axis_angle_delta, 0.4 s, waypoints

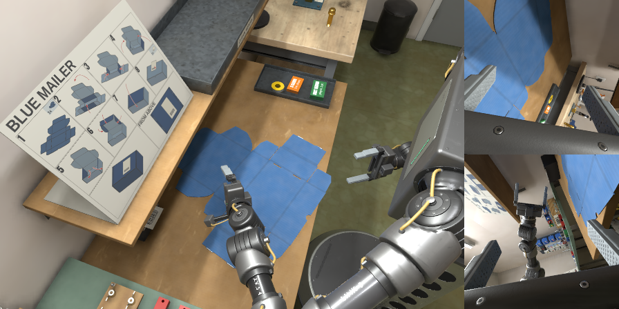R 239 -55 121, 71 70 0, -10 10 -99, 110. L 559 231 158, 64 -60 -48, 31 -37 87, 110. Base. Camera 269 705 1073, 29 -52 -80, -87 -50 0

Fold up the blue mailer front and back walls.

right position: -1.0 2.2 1.1; rotation: -0.66 -0.58 -0.48 9.3
left position: 0.0 0.0 0.0
base: 0.0 0.0 0.0
